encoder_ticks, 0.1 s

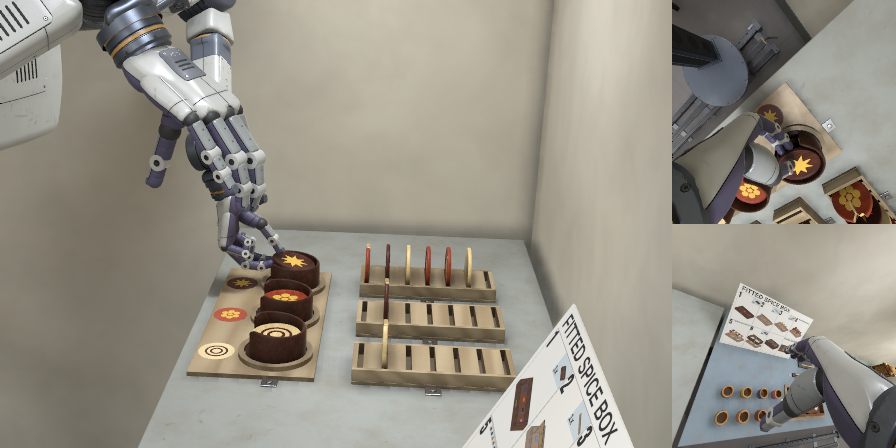R joints 74 46 -53 108 -124 95 -132, 587 -215 1217, 0 0 -100, 100 0 0, 96, tips 15 -12 123, 21 106 124, 4 106 125, -13 107 122, -28 104 102. L joints 8 89 -70 127 15 -45 -82, 299 437 867, 78 30 -56, 52 20 83, 13, tips 15 -33 124, 23 -61 125, 7 -61 125, -10 -42 56, -22 -41 51. Torso joints 819. Base. Camera 1105 -1005 1511, -40 85 -33, 90 44 2
2894,2571,1447,3272,640,3126,550,96,15,-12,123,21,106,124,4,106,125,-13,107,122,-28,104,102,2144,3062,1252,3488,2216,1534,1111,13,15,-33,124,23,-61,125,7,-61,125,-10,-42,56,-22,-41,51,819,0,0,2048

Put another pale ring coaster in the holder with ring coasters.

2894,2571,1448,3272,640,3126,550,96,15,-12,123,21,106,124,4,106,125,-13,107,122,-28,104,102,2132,3087,1243,3527,2186,1526,1165,13,15,-33,124,23,-60,125,7,-60,125,-10,-42,56,-22,-41,51,819,0,0,2048
